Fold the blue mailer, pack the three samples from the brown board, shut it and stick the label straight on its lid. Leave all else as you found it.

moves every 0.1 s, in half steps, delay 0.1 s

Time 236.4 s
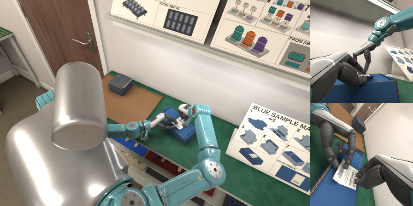C548 R547709408512599510455497589005t515536624i521555625m504557625e550660313 L533709397590542492463566434001t512464623i516440626m506457569e409711387

Ri500505501 L483500487t506508501m500500502
L486500492t502506501m500500502
L485498487m500500502
Rt501502500 L487496488t498497500m500500502
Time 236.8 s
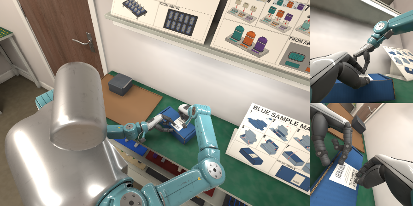C548 R547709408513599510455497589002t515539624i521555625m504557625e550660313 L529708394590542491463566434009t518472624i516440626m506457572e405711386

Rt501501500i500505502 Lt497495500m500500502
Ri500506502 Lt497494500
Rt501500500
hold
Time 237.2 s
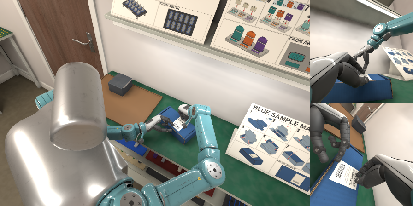C548 R547709408513599510455497589002t515539624i521555625m504557625e550660312 L527707392590542492463566434004t515467624i516440626m506457574e404711385

Rt502499500
Ri501507502
L503502503
Rt502499500
Ri501508502 L503502503
Rt502498501
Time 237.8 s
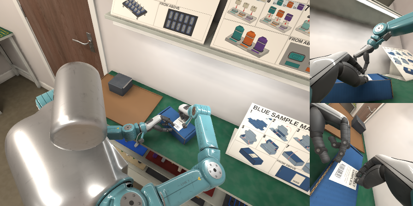C548 R547709409513599510455496589002t515538624i521555625m504557625e550661312 L528707393590542491463566434003t515466624i516440626m506457574e404711385

hold
Rt501498501i500508503
R502520499i500508503 L497498503500502500500t500503500i500497500
R502506499t501497501 L477480514500510500500t500509500i500492500
R501492496t501494501i500512502m500503500 L456458531500518500500t500514500i500487500
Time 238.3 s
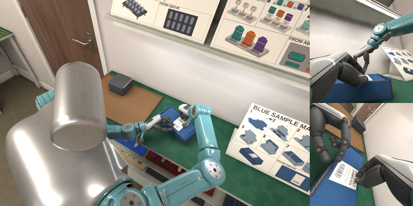C548 R547709408512599510455497589002t515538624i521555625m504557625e550660313 L527707393590542490462566435005t515467624i516439625m506457574e404711386

R485490487t500494500i500514501m500505500 L442450562500526500500t500517500i499483500e436438627
R471494477t499496500i500508500m500504500 L437454592500532500500t500518500i499482500
R478514481i500498499 L439462609500534500500t500513500i500487500
R492528493i500494499 L444472613500532500500
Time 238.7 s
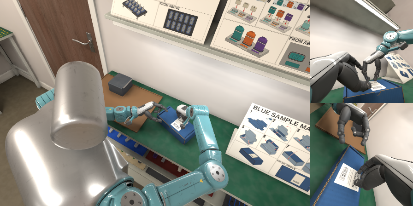C548 R543708405513599509455498589017t516532625i521568627m504561625e552660310 L515697407586543473450566444034t515487625i515419626m506457574e391699409

R498524499i500494499 L454482599500526500500
R501518496i500495499 L464488581498522499500i500499500
R503504497 L474490559498516499500
R502490494t501501500i500496499 L482494541500510500500
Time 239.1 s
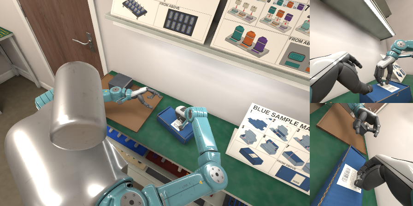C548 R543709405513599510455497589015t515532625i521563626m504561625e551661309 L505693426580542457440566454041t515492625i515415626m506457574e384689419

R488488484i500496499 L490496520500506500500
R476494476i500499500
R480516482i500501500
R493528494 L502502501
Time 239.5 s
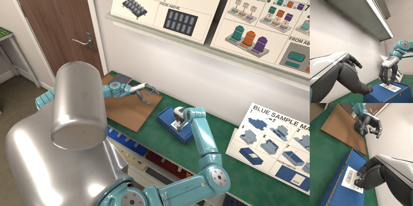C548 R540708402513599509455498589013t515533625i521560625m504561625e553661306 L503692430578542454439566456041t515492625i515415626m506457574e384687421

R500522500
R501514498
R502502501
R501488498
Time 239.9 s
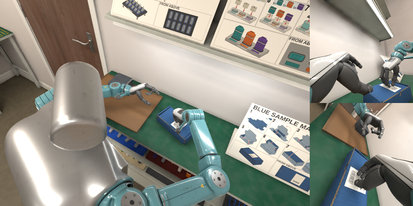C548 R539709401513599509455498589013t515533624i521561625m504561625e553662306 L503692430578542454439566456041t515492625i515415626m506457574e384687421

R487484488t500499500
R476492476e510494480
R480516482
R493528494
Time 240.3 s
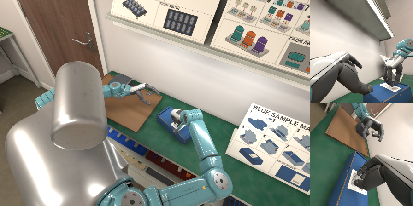C548 R536708398513599509455498589014t515532624i521561625m504561625e554661304 L503692430578542454439566456041t515492625i515415626m506457574e384687421

R498522499
Rt500501500
R500500500
R503482497499502502500t501498500i500504501m500503500
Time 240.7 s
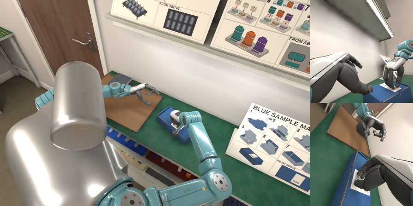C548 R536710398513599509455498589014t514532624i521561625m504561625e554662303 L503692430578542454439566456041t515492625i515415626m506457574e384687421

R513456485500512506500t501491500i500510501m500509500
R527440466502524509500t500486500i500514500m500514500
R545442440502534513500t500483500i500516500m500516500
R557454421501540517500t500488500
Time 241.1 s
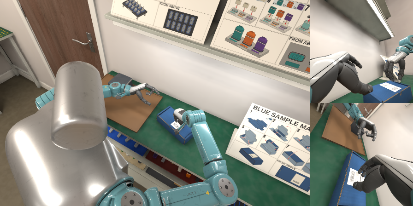C548 R541699391508599508470494595039t515520625i521574626m504574625e557658294 L503692430578542454439566456041t515492625i515415626m506457574e384687421

R552466422502536515500
R541476437500528513500e511482428
R532484455500520508500
R524490469500514506500
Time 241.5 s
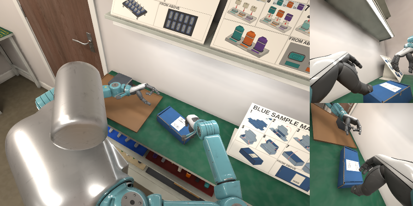C548 R549693378501600509491492599052t515513624i521580626m504580625e560656280 L503692430578542454439566456041t515492625i515415626m506457574e384687421

R511496483499508504500
hold
hold
hold
hold
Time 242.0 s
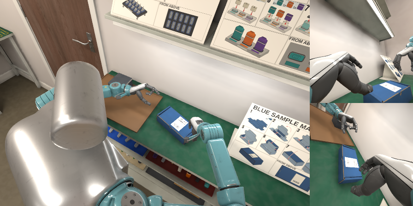C548 R551693375499600508496492600052t515513624i521580626m504580625e560655276 L503692430578542454439566456041t515492625i515415626m506457574e384687421

hold
L499500498
hold
hold
hold
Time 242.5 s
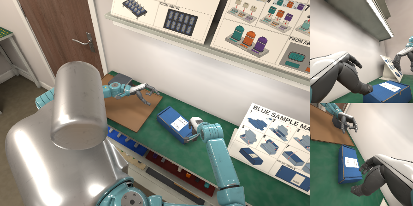C548 R551693375500600508496492600052t515513624i521580626m504580625e560655276 L503692430578542454439566456041t515492625i515415626m506457574e384687421

hold
hold
hold
hold
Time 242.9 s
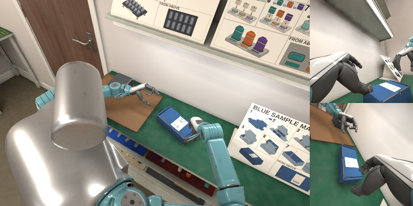C548 R551693375500600508496492600052t515513624i521580626m504580625e560655276 L503692430578542454439566456041t515492625i515415626m506457574e384687421

hold
hold
hold
hold
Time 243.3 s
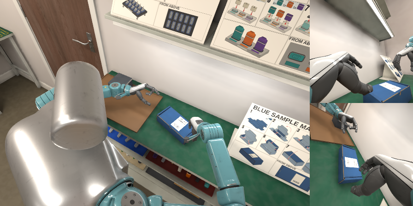C548 R551693375500600508496492600052t515513624i521580626m504580625e560655276 L503692430578542454439566456041t515492625i515415626m506457574e384687421

done
